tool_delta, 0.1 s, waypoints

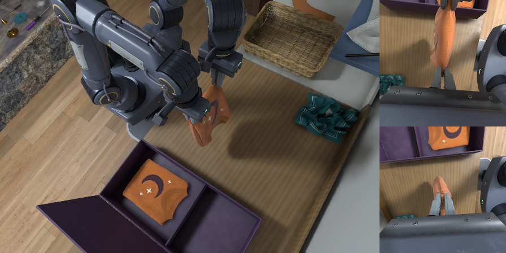R -74 624 279, 0 100 0, -82 0 58, 8. L 4 624 393, -10 99 -13, -82 -1 57, 7. Base. Camera 944, -12 92 37, 99 13 0

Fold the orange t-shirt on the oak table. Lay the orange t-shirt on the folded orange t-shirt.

R500500501501500499497 L500500501500500500498 B495430500
